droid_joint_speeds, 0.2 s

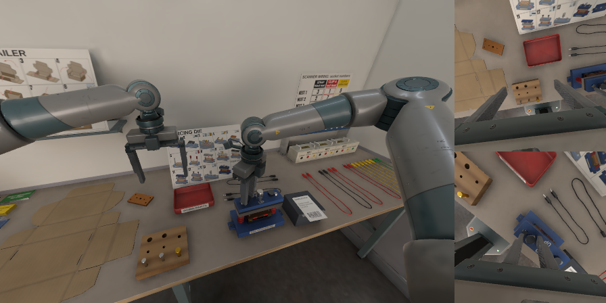R joints 119 40 -116 120 -74 74 36, 512 -189 951, 0 0 -100, 60 -80 0, 35. L joints 107 26 -88 97 106 -97 73, 586 89 1047, 0 0 -100, 0 -100 0, 128. Torso joints 626. Base. Camera 144 -22 1376, 84 -20 -50, -24 -97 0

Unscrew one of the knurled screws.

[0.15, -0.07, -0.20, 0.02, 0.04, -0.15, 2.08, 0.72, 0.00, 0.00, 0.00, 0.00, 0.00, 0.00, 0.00, 0.00, 0.000, 0.000, 0.000, 0.00]
